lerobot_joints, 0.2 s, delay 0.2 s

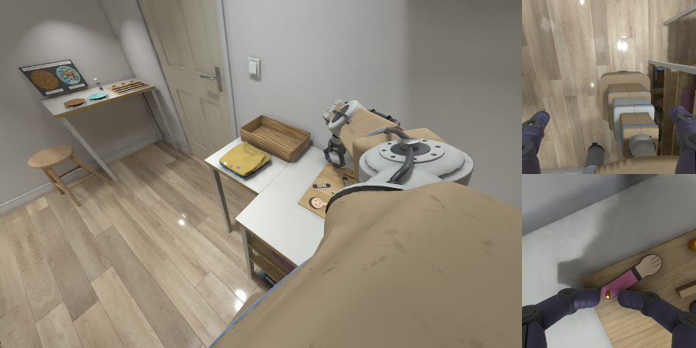R joints 69 65 -128 18 -50 41 -91, 212 -781 11, -5 -12 -99, -92 39 0, 16, tips 0 -17 130, 0 16 131. L joints 156 0 -137 82 -58 70 -105, 384 142 410, 0 0 -100, 0 -100 0, 126, tips 0 75 146, 0 -74 147. Torso joints 513. Base. Head -50 45. Camera 72 -66 584, 45 -54 -71, -77 -64 0
{"right_j1.pos": 68.6, "right_j2.pos": 64.6, "right_j3.pos": -128.3, "right_j4.pos": 18.0, "right_j5.pos": -50.4, "right_j6.pos": 40.8, "right_j7.pos": -91.1, "right_grip.pos": 13, "right_thumb_x.pos": 0.0, "right_thumb_y.pos": -16.5, "right_thumb_z.pos": 130.2, "right_index_x.pos": 0.0, "right_index_y.pos": 16.1, "right_index_z.pos": 130.5, "left_j1.pos": 155.7, "left_j2.pos": 0.0, "left_j3.pos": -136.5, "left_j4.pos": 82.2, "left_j5.pos": -57.6, "left_j6.pos": 69.6, "left_j7.pos": -105.3, "left_grip.pos": 100, "left_thumb_x.pos": 0.0, "left_thumb_y.pos": 74.6, "left_thumb_z.pos": 146.0, "left_index_x.pos": 0.0, "left_index_y.pos": -74.0, "left_index_z.pos": 146.6, "t1.pos": 512.7, "forward.pos": 0.0, "left.pos": 0.0, "turn_left.pos": 0.0, "pan.pos": -50.1, "tilt.pos": 45.0}

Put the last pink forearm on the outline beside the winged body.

{"right_j1.pos": 67.9, "right_j2.pos": 64.2, "right_j3.pos": -129.7, "right_j4.pos": 17.5, "right_j5.pos": -48.7, "right_j6.pos": 42.3, "right_j7.pos": -89.5, "right_grip.pos": 4, "right_thumb_x.pos": 0.0, "right_thumb_y.pos": -10.3, "right_thumb_z.pos": 130.2, "right_index_x.pos": 0.0, "right_index_y.pos": 9.3, "right_index_z.pos": 130.6, "left_j1.pos": 155.7, "left_j2.pos": 0.0, "left_j3.pos": -136.5, "left_j4.pos": 82.2, "left_j5.pos": -57.6, "left_j6.pos": 69.6, "left_j7.pos": -105.3, "left_grip.pos": 100, "left_thumb_x.pos": 0.0, "left_thumb_y.pos": 74.6, "left_thumb_z.pos": 146.0, "left_index_x.pos": 0.0, "left_index_y.pos": -74.0, "left_index_z.pos": 146.6, "t1.pos": 512.7, "forward.pos": 0.0, "left.pos": 0.0, "turn_left.pos": 0.0, "pan.pos": -49.9, "tilt.pos": 45.0}
